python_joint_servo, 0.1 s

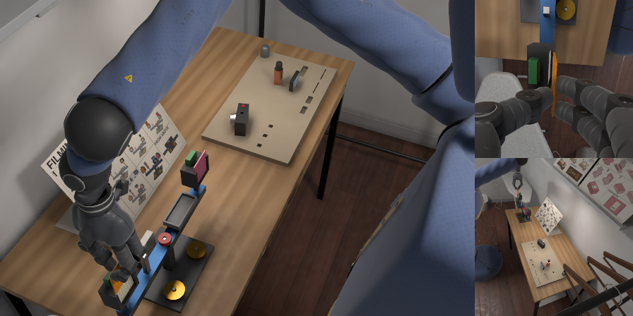R joints 117 -11 -98 99 -70 25 6, 519 341 312, -3 3 -100, -96 -28 2, 0, tips 0 -11 177, 15 9 178, -15 10 178. Torso joints 714. Base. Camera 21 590 1156, 43 -52 -73, -77 -64 0
arm.servo_j([2.050, -0.189, -1.709, 1.730, -1.223, 0.442, 0.113])
arm.gripper.move(0.000)
arm.move_thumb(0.000, -0.011, 0.177)
arm.move_index(0.015, 0.009, 0.178)
arm.move_middle(-0.015, 0.010, 0.178)
torso.move(0.714)
base.move(0.000, 0.000, 0.000)

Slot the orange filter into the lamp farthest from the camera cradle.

arm.servo_j([2.047, -0.189, -1.711, 1.720, -1.223, 0.452, 0.105])
arm.move_thumb(0.000, -0.002, 0.172)
arm.move_index(0.015, 0.002, 0.175)
arm.move_middle(-0.015, 0.003, 0.175)
